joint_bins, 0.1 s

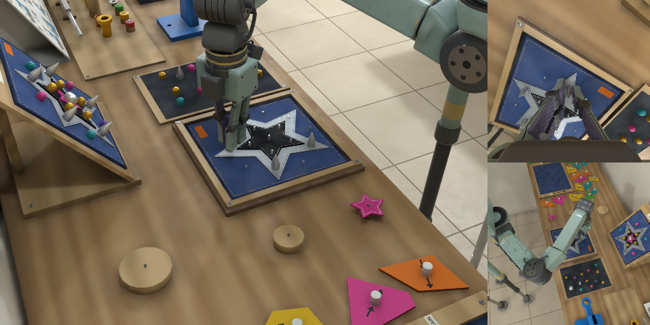R joints 71 100 -75 111 -74 100 -165, 652 -107 47, 0 0 -100, 47 -88 0, 12. Torso joints 574. Base. Camera 979 637 681, -32 -69 -65, -90 44 -2

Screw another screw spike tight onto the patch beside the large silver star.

128 127 127 128 127 128 127 16 128 128 128 128
